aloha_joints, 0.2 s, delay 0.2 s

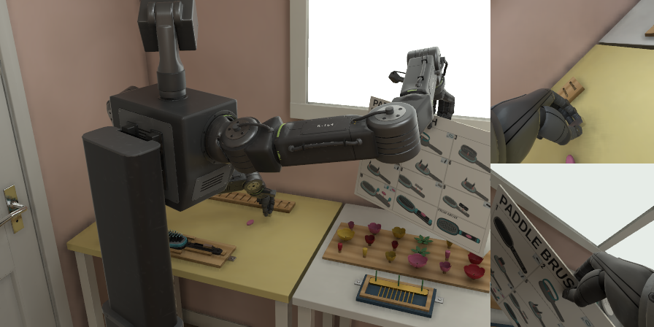R joints 121 71 -105 93 86 -68 23, 559 -403 1282, 0 0 -100, 100 0 0, 0, tips 12 30 105, 16 42 105, 4 41 103, -11 38 102, -23 41 92. L joints 17 13 -32 80 -9 -63 52, 546 150 838, 1 0 -100, -96 -29 -1, 7, tips 12 -30 104, 19 -49 105, 5 -50 105, -8 -34 49, -18 -33 44. Torso joints 871. Base. Camera -708 -958 1758, 66 64 -40, 68 -73 -4
[0.301, 0.218, -0.550, 1.392, -0.156, -1.098, 0.906, 0.09, 0.012, -0.030, 0.104, 0.019, -0.049, 0.105, 0.005, -0.050, 0.105, -0.008, -0.034, 0.049, -0.018, -0.033, 0.044, 2.106, 1.235, -1.840, 1.617, 1.508, -1.195, 0.397, 0.00, 0.012, 0.030, 0.105, 0.016, 0.042, 0.105, 0.004, 0.041, 0.103, -0.011, 0.038, 0.102, -0.023, 0.041, 0.092, 0.871, 0.000, 0.000, 0.000]

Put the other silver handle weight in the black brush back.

[0.089, 0.344, -0.524, 1.854, -0.150, -1.336, 0.910, 0.00, 0.014, -0.046, 0.097, 0.018, -0.039, 0.102, 0.005, -0.043, 0.101, -0.008, -0.034, 0.047, -0.018, -0.034, 0.043, 2.110, 1.235, -1.839, 1.618, 1.508, -1.198, 0.398, 0.00, 0.012, 0.045, 0.098, 0.016, 0.032, 0.102, 0.004, 0.040, 0.102, -0.010, 0.035, 0.101, -0.023, 0.041, 0.092, 0.870, 0.000, 0.000, 0.001]
